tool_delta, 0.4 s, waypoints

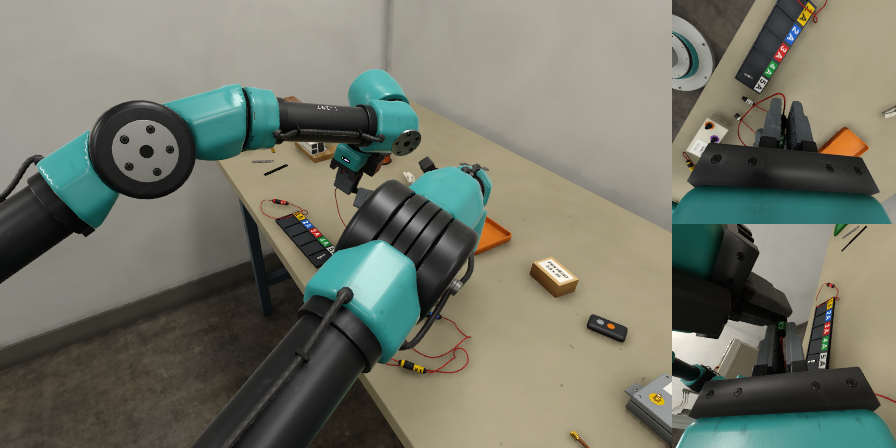R 36 465 716, -85 0 53, 39 68 62, 9. L 3 444 746, -29 94 19, 54 0 84, 11. Camera 600, -2 59 81, 100 4 0

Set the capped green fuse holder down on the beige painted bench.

R504490500501501595491 L500500500499500500489
